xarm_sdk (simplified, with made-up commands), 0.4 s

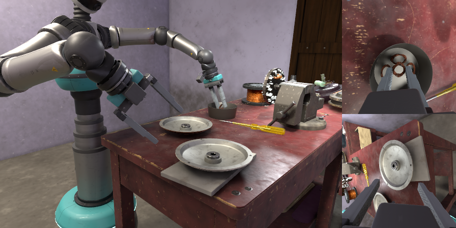R 352 -473 141, 61 36 -70, -61 -35 -71, 80. L 577 98 46, 34 -5 -94, 73 -62 30, 26. Camera 382 -1015 313, -3 96 -27, 100 3 0
right.set_servo_cartesian([352.0, -472.7, 141.2, -134.7, 0.4, -60.0])
right.set_gripper_position(850)
left.set_servo_cartesian([577.4, 98.2, 46.5, 162.3, -9.9, 52.7])
left.set_gripper_position(277)

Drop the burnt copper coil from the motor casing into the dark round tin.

right.set_servo_cartesian([352.0, -472.7, 141.0, -134.7, 0.5, -60.0])
left.set_servo_cartesian([577.0, 98.0, 41.1, 162.3, -9.9, 52.7])
left.set_gripper_position(444)
